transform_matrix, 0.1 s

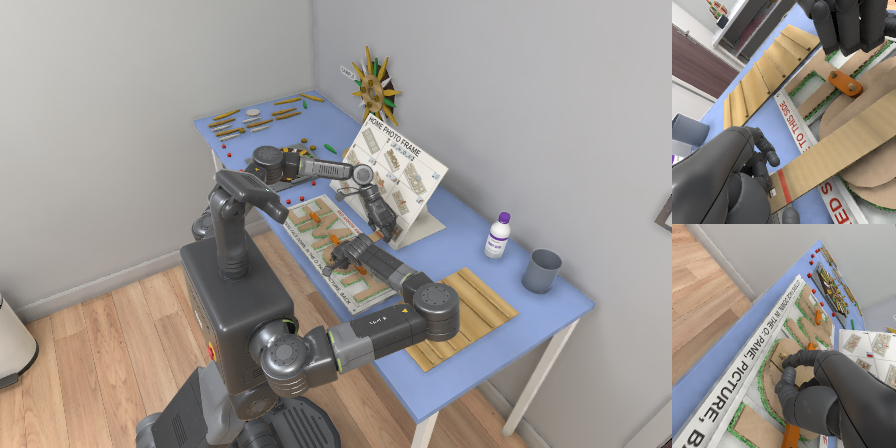R 384 115 44, 25 1 -97, 0 100 1, 0, tips 33 78 94, 29 110 121, 5 40 64, -10 38 59, -22 38 55. L 554 187 46, 14 0 -99, 0 100 0, 30, tips 16 -16 107, 16 -78 108, 6 -44 74, -10 -40 66, -22 -39 59. Base. Camera -142 -688 1068, 39 65 -66, 86 -51 0
right matrix: -0.968 -0.005 0.253 0.384 -0.001 1.000 0.015 0.115 -0.253 0.014 -0.967 0.044; gripper: 0.000; thumb: 0.033 0.078 0.094; index: 0.029 0.110 0.121; middle: 0.005 0.040 0.064; ring: -0.010 0.038 0.059; little: -0.022 0.038 0.055
left matrix: -0.990 -0.005 0.140 0.554 -0.005 1.000 0.001 0.187 -0.140 0.000 -0.990 0.046; gripper: 0.030; thumb: 0.016 -0.016 0.107; index: 0.016 -0.078 0.108; middle: 0.006 -0.044 0.074; ring: -0.010 -0.040 0.066; little: -0.022 -0.039 0.059
base: 0.000 0.000 0.000

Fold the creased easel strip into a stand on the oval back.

right matrix: -0.967 -0.005 0.254 0.384 -0.005 1.000 0.001 0.114 -0.254 0.000 -0.967 0.042; index: 0.030 0.107 0.122; ring: -0.010 0.037 0.059
left matrix: -0.990 -0.005 0.141 0.554 -0.005 1.000 0.000 0.187 -0.141 0.000 -0.990 0.047; gripper: 0.029; thumb: 0.016 -0.017 0.107; index: 0.016 -0.076 0.108
